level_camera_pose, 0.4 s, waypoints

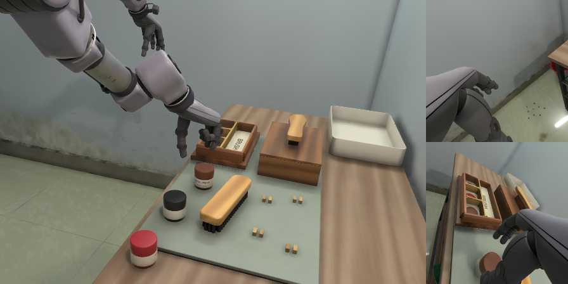R -12 374 769, 3 100 1, 78 -3 63, 61, tips 15 9 125, 24 85 126, 5 85 125, -11 40 66, -27 38 59. L -197 261 1294, 0 100 0, -35 0 -94, 96, tips 15 12 123, 26 -105 124, 5 -106 125, -16 -106 122, -40 -102 103. Base. Camera 479, 3 42 91, 100 -7 0
R497594442503600501578497563061t500500500i500500500m500500500r500500500l500500500 L451565573500600500465500406096t500500500i500500500m500500500r500500500l500500500 B500500500

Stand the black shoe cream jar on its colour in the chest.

R487598408500600500597500525062t500499500i500501500m500501500r500501500
